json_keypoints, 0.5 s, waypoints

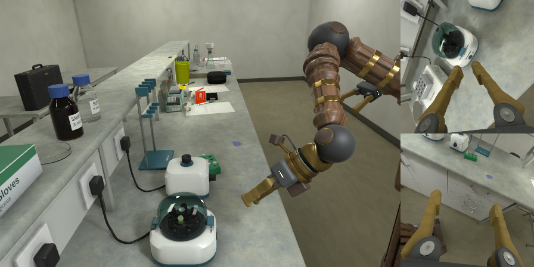R 375 -50 189, 46 74 -49, 85 -52 2, 100. L 308 611 152, 61 36 -71, 9 -92 -39, 20. Camera 2 1026 533, 69 -61 -40, -68 -74 -5
{"right": {"points": [319.8, -138.5, 247.8, 324.0, -18.7, 187.5, 426.4, -81.2, 189.9]}, "left": {"points": [234.3, 568.2, 236.5, 309.3, 592.8, 144.0, 305.8, 629.6, 159.6]}}

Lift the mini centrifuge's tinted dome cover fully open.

{"right": {"points": [319.8, -138.6, 247.5, 324.0, -18.8, 187.3, 426.4, -81.3, 189.8]}, "left": {"points": [263.2, 598.4, 188.4, 336.1, 629.8, 96.1, 331.5, 665.7, 113.5]}}
